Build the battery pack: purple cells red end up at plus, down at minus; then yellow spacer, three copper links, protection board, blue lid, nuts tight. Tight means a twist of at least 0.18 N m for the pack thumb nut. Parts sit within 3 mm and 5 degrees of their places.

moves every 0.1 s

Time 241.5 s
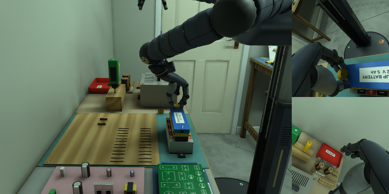C521 R508500545500600500400500507096t515488623i521606624m504606625r487607622l472604602e559477617 L529585451500600500406500465019t515471624i524437625m506437625r490459556l478458551e547505389

L501500501499552500500
L501500501499552500500
L502499501500551500500e481496527
L502500501500551500500
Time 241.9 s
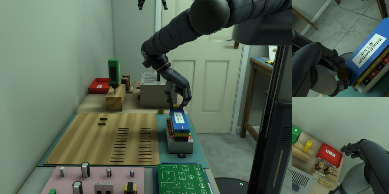C521 R508501546500600500400500507096t515488623i521606624m504606625r487607622l472604602e559477617 L529585451500600500408500539019t515471624i524437625m506437625r490457556l478458551e537505401

L502500501499548501500t499489497i499504499m500504498
L502500500499535501500t499497500i500501500m500501500e491493514
L502500500t500501500i500499500m500499500
L502500500500487500500t499502500i500498500m500497500
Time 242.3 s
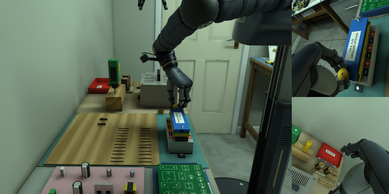C521 R509500546500600500400500507096t515488623i521606624m504606625r487607622l472604602e559478617 L529585452500600500438500578021t516472625i524435625m506436626r490457556l478458551e533502407

L501500500500463500500t499503500i500497500m500496500
L500500499500452500500t500504500i500495500m500494500
L499501499500450501500t500504499i500496500r500503503l500501501
L500501499500450501500t500502499r500502506l501502505e518502474
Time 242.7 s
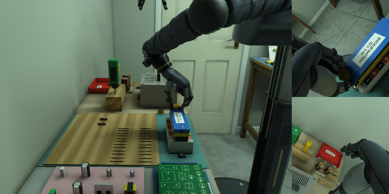C521 R509500546500600500400500507096t515488623i521606624m504606625r487607622l472604602e559478617 L529585452500600500404500526030t515476625i524431625m506431625r490458556l478459551e538505399

L501500499500450500500r500501505l500502504
L500499500500451500500r500500503
L500500500500451500500r500500502l501502503e527500470
L500500500501451501500r500500502l501501503
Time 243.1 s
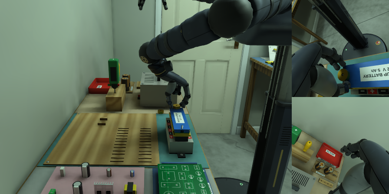C521 R509500546500600500400500507096t515488623i521606624m504606625r487607622l472604602e559477617 L529585452501600499411500454032t515477624i524430625m506430625r490460562l478461556e548506387

L500500499501451501500r500500502e533494469
L500500499500450500500r500500502
L501500500500451500500r500500502l500500501
L501500501500452501500r500500502l500500501
